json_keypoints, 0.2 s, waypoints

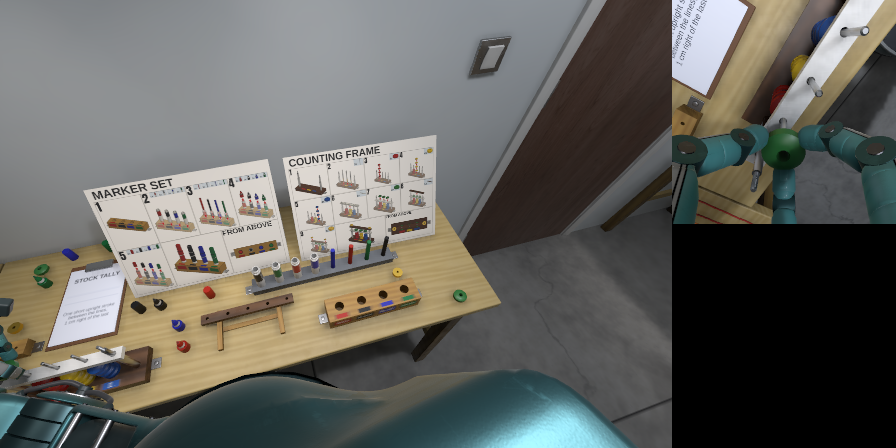R 530 377 953, 0 1 -100, -95 30 0, 28, tips 0 -22 152, 19 11 152, -20 11 152. Base. Head -35 52. Camera 92 -43 1526, 50 -35 -79, -57 -82 0
{"arm": {"points": [530.3, 376.5, 1072.9, 552.9, 369.9, 952.8, 507.3, 384.3, 953.0], "thumb": [0.0, -22.4, 152.1], "index": [18.5, 10.7, 151.8], "middle": [-19.8, 11.4, 152.0]}, "base": [0.0, 0.0, 0.000], "head": [-0.610, 0.907]}

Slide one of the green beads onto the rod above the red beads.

{"arm": {"points": [530.2, 376.6, 1051.8, 545.8, 372.3, 931.7, 514.4, 382.2, 931.8], "thumb": [0.0, -13.4, 148.7], "index": [7.6, 4.3, 146.5], "middle": [-8.9, 2.5, 146.1]}, "base": [0.1, 0.0, 0.000], "head": [-0.608, 0.907]}
